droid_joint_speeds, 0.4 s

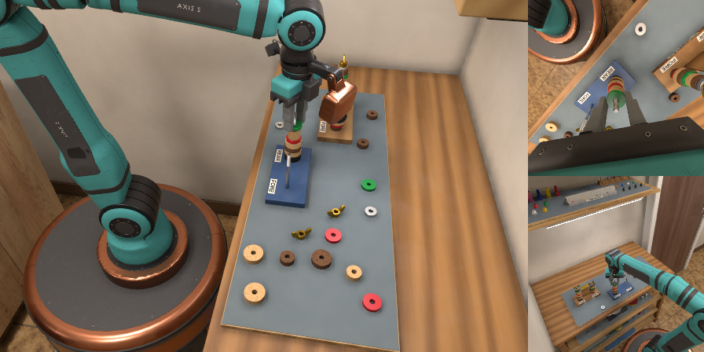R joints -5 -17 119 0 78 40, 475 39 134, 0 0 -100, 57 82 0, 31. Camera 496 -712 712, -8 70 -71, 99 12 0

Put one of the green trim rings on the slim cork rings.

[0.00, 0.00, 0.00, 0.00, 0.00, 0.00, 0.61]
